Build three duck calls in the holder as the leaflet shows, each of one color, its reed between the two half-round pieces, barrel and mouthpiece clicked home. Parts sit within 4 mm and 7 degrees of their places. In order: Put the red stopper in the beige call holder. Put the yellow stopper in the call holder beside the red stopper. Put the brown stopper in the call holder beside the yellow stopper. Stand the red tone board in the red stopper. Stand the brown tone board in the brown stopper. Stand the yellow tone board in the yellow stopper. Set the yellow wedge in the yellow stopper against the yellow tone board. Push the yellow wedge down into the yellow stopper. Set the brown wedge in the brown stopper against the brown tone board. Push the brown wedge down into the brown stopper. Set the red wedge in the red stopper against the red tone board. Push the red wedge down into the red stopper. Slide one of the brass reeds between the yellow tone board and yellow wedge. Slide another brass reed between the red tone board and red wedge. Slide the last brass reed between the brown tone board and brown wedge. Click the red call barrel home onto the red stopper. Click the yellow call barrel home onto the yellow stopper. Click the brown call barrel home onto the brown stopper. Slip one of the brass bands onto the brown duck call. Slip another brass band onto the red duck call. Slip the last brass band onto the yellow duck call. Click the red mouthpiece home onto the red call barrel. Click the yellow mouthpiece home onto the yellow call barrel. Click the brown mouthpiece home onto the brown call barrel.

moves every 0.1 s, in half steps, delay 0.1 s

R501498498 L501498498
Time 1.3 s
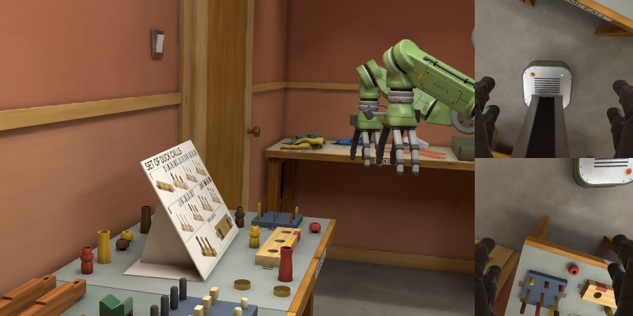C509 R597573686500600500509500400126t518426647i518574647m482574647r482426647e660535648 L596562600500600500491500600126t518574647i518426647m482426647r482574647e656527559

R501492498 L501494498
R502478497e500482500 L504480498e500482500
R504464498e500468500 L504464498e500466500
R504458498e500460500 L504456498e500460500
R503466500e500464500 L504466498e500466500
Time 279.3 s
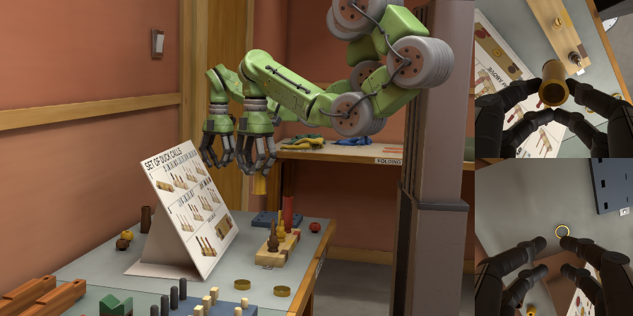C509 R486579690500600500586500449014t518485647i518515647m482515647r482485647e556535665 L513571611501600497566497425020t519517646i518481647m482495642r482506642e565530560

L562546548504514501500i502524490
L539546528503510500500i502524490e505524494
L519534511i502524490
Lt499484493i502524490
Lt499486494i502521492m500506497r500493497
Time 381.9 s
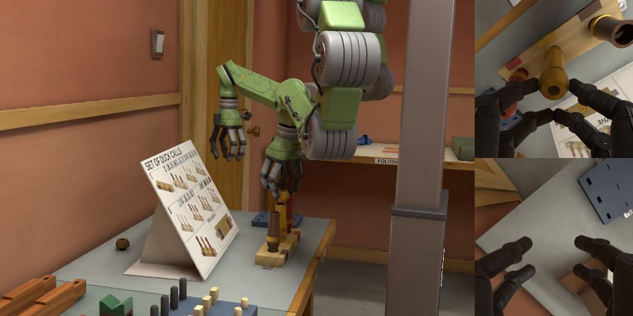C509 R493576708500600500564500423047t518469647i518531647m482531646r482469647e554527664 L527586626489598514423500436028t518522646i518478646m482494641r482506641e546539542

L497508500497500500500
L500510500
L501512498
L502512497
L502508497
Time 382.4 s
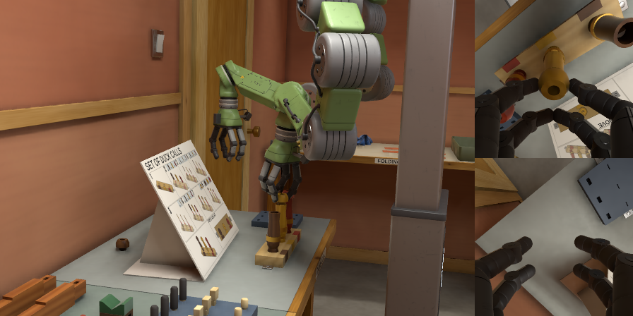C509 R493576708500600500564500423047t518469647i518531647m482531646r482469647e554528664 L527588626489599512423499436028t518522646i518478646m482494641r482506641e546540544

hold
hold
hold
L501494498t500491498i500513497m500503499r500497499
L502488497t501500500i500501500m500501500r500499500
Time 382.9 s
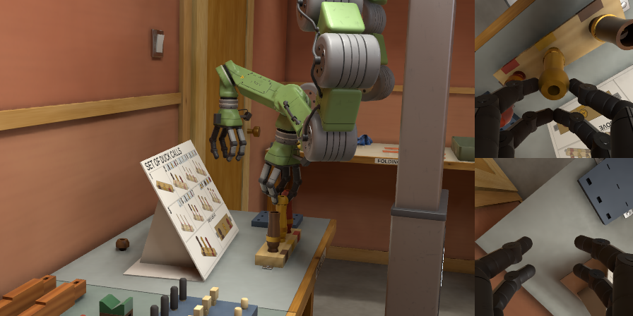C509 R493576708500600500564500423047t518469647i518531647m482531646r482469647e554528664 L527589626489599512423499436028t518522647i518478646m482494641r482506641e546540543

L504476498t500501500i500499500m500499500r500501500
L504468498t500501500i500499500m500498500r500502500
L503474500t500502500i500498500m500498500r500502500
Li500498500m500497500r500503500
Lt500507500i500494500m500487503r500514503
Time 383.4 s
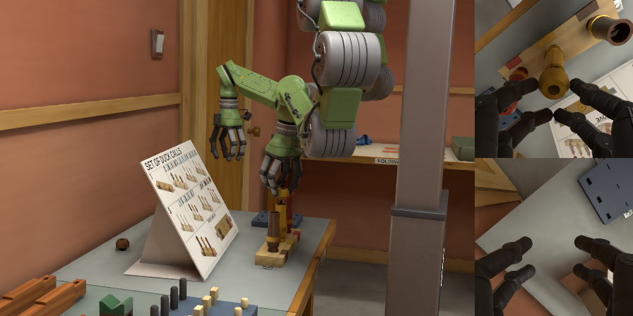C509 R493576708500600500564500423047t518469647i518531647m482531646r482469647e554528664 L527584626489599513423499436034t519525647i518475647m482491642r482508642e546539544

Lt500504500i500495500m500484504r500516504
Li500498500m500485504r500515504
Lm500490502r500510502
hold
Lm500497501
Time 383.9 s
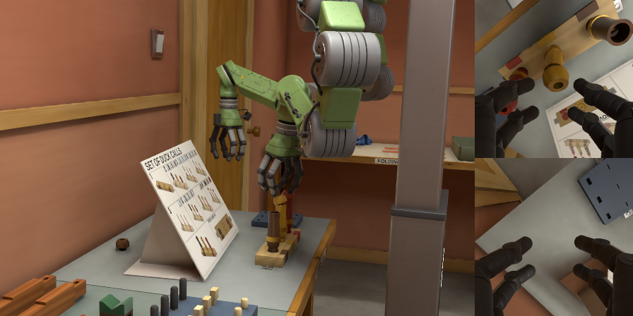C509 R493576708500600500564500423047t518469647i518531647m482531646r482469647e554528664 L527584626489599512423499436042t519529647i518471647m482474646r482526646e546539544

Lt500494500i500506500m500504501r500496501
Lm500504501
Lt500494499i500506500m500505500
Lt500494500i500506500m500506500r500494500
Lt500494500i500506500m500506500r500494500
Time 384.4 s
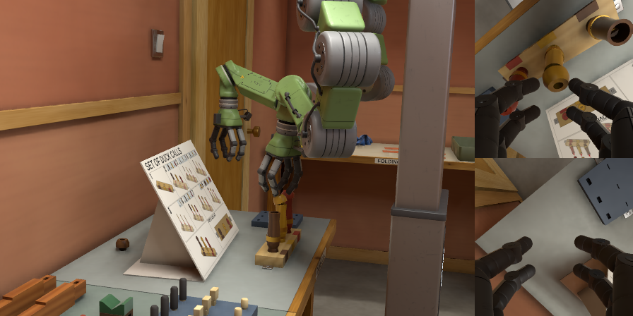C509 R493576708500600500564500423047t518469647i518531647m482531646r482469647e554528664 L527584626489599512423499436030t519523647i518477647m482477647r482523647e546539544

Lt500495500i500506500m500506500r500494500
Lt500494500i500506500m500506500r500494500
Lt500494500i500506500m500506500r500494500
Lt500494500i500506500m500506500r500494500
Lt500494500i500506500m500506500r500494500
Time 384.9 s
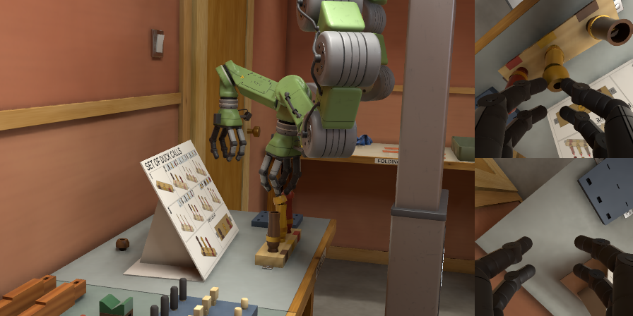C509 R493576708500600500564500423047t518469647i518531647m482531646r482469647e554528664 L527584626489599512423499436012t519513647i518485647m482486647r482514647e546539544

Lt500494500i500506500m500506500r500494500
Lt500494500i500506500m500506500r500494500
Lt500500499i500501499m500506499r500494499
Lt500492496i500512495m500509496r500491496
L502506497
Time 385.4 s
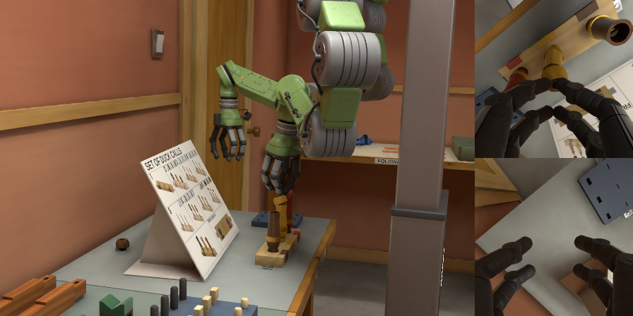C509 R493576708500600500564500423047t518469647i518531647m482531646r482469647e554528664 L527584626489599512423499436003t519509647i518490647m482493647r482507647e546538544

L502512497i500509496r500493496
L502520494
L501526491
L500524493i500508497m500507496r500492496
L500530493t500495499i500510497m500509496r500491496
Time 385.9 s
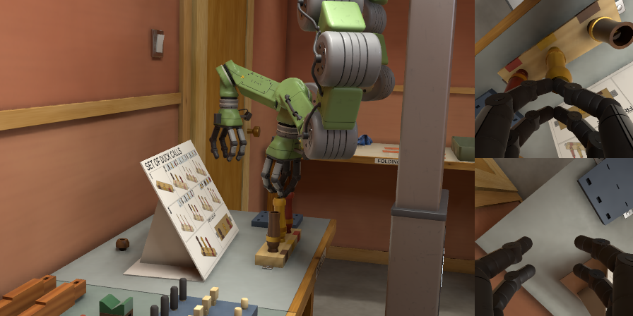C509 R493576708500600500564500423047t518469647i518531647m482531646r482469647e554527664 L528585626489599513423500436000t519505645i518492645m482494646r482506646e546539543

L499534492t500495498i500511496m500510495r500489495
Lt500494498i500513496m500511495r500488495
L496526492t500494498i500514495m500512494r500487494
L494512495t500493497i500516494m500514493r500486493
L494502498t500492497i500517493m500515492r500485492
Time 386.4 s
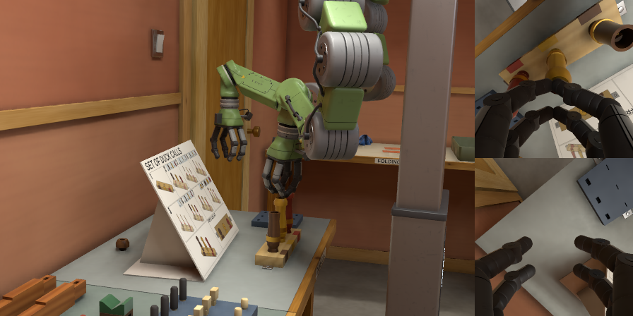C509 R493576708500600500564500423047t518469647i518531647m482531646r482469647e554528664 L528586625490599512423500436000t519504644i518492645m482494646r482505646e546539543

L496492502t500491496i500517493m500516492r500484491
L499488502t500490496i500518492m500517491r500483491
Lt500489494i500519491m500518490r500482490
L503496500t500488494i500520490m500520490r500481490
Lt500487493i500521489m500521489r500479489
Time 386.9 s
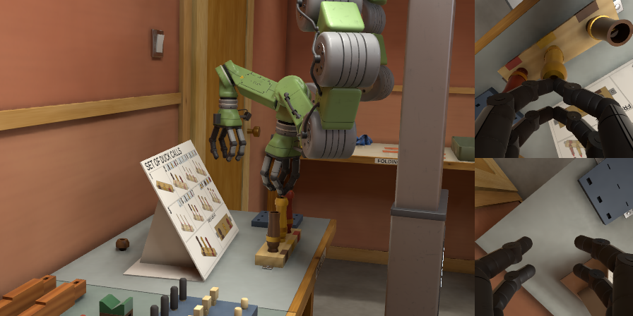C509 R493576708500600500564500423047t518469647i518531647m482531646r482469647e554528664 L527584626489599512423499436000t519505645i518494645m482494645r482505646e546539544

Lt499486493i500522488m500522488r500478488
Lt499485492i500523487m500523487r500477487
Lt500488493i500519489m500519489r500481488
Lt500503498i500503496m500502496r500498496
Lt500519501i500483501m500483501r500518501
